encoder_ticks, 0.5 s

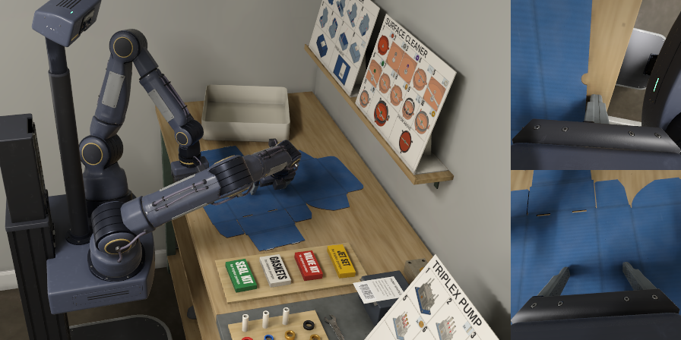R joints -2 63 33 65 -22 58 -66, 570 69 878, -6 51 -86, 99 11 0, 100. L joints -29 22 -4 127 -25 42 -38, 320 99 872, 1 0 -100, -99 -12 0, 0. Torso joints 460. Base. Camera -1 -1622 2102, 25 80 -54, 96 -27 4
2030,2765,2424,2788,1801,2707,1299,100,1714,2302,1999,3494,1763,2524,1619,0,460,0,0,2048

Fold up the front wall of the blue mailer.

2029,2774,2419,2787,1797,2704,1298,100,1727,2313,2001,3472,1768,2531,1602,0,458,0,0,2048
